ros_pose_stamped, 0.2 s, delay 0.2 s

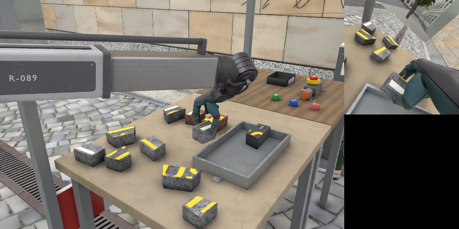R 663 -287 113, 1 0 -100, 31 95 0, 43, tips 16 18 122, 24 76 123, 6 76 123, -8 28 65, -17 31 57. Base. Camera -114 -649 533, 78 48 -41, 52 -85 -2
pose: {position: {x: 0.6634, y: -0.2874, z: 0.1128}, orientation: {x: 0.155, y: 0.988, z: 0.002, w: 0.003}}
gripper: {position: 0.0427}
thumb: {thumb_x: 0.0158, thumb_y: 0.0181, thumb_z: 0.1220}
index: {index_x: 0.0240, index_y: 0.0757, index_z: 0.1229}
middle: {middle_x: 0.0063, middle_y: 0.0758, middle_z: 0.1233}
ring: {ring_x: -0.0077, ring_y: 0.0277, ring_z: 0.0649}
little: {little_x: -0.0170, little_y: 0.0308, little_z: 0.0568}
base: {forward: 0.0000, left: 0.0000, turn_left: 0.000}

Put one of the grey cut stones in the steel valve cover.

pose: {position: {x: 0.6261, y: -0.3942, z: 0.1118}, orientation: {x: 0.086, y: 0.996, z: 0.000, w: 0.000}}
gripper: {position: 0.0282}
thumb: {thumb_x: 0.0184, thumb_y: 0.0502, thumb_z: 0.1107}
index: {index_x: 0.0221, index_y: 0.0589, index_z: 0.1200}
middle: {middle_x: 0.0056, middle_y: 0.0569, middle_z: 0.1176}
ring: {ring_x: -0.0082, ring_y: 0.0282, ring_z: 0.0633}
little: {little_x: -0.0165, little_y: 0.0305, little_z: 0.0578}
